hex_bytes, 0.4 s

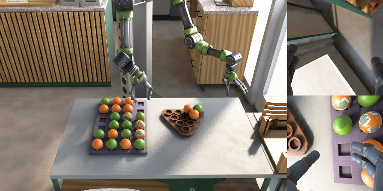R -18 914 1233, 16 92 -36, -99 16 -3, 55, tips 0 -37 145, 12 36 147, -12 35 146. L 599 1077 1506, 35 82 -44, -51 57 65, 126, tips 0 75 145, 12 -74 147, -12 -74 147. Camera 1781, -1 59 81, 100 1 0

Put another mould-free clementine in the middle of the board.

849CB973C7347A1B2E8E5800800800800800800800800800800800800800800800000800800800800800800800800800
